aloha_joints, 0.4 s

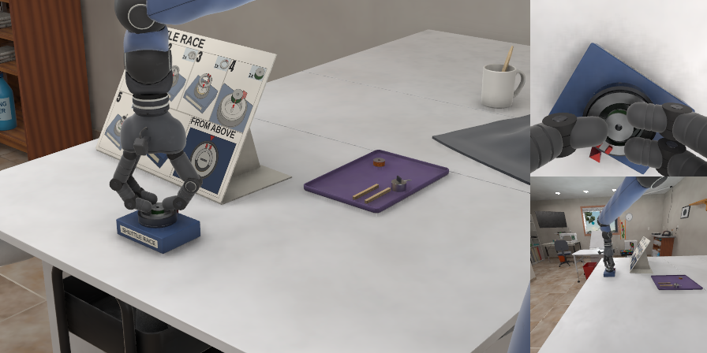R joints 92 22 -114 63 -70 12 104, 966 -214 55, 0 0 -100, 88 47 0, 13, tips 0 -20 159, 15 16 160, -15 16 159. Torso joints 849. Base. Camera -76 735 685, 60 -71 -38, -77 -64 -1
[1.612, 0.384, -1.994, 1.091, -1.221, 0.211, 1.822, 0.09, 0.000, -0.020, 0.159, 0.015, 0.016, 0.160, -0.015, 0.016, 0.159, 0.849, 0.000, 0.000, 0.000]

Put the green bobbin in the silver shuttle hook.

[1.612, 0.384, -1.994, 1.091, -1.221, 0.211, 1.822, 0.14, 0.000, -0.024, 0.159, 0.015, 0.020, 0.160, -0.015, 0.020, 0.159, 0.849, 0.000, 0.000, 0.000]
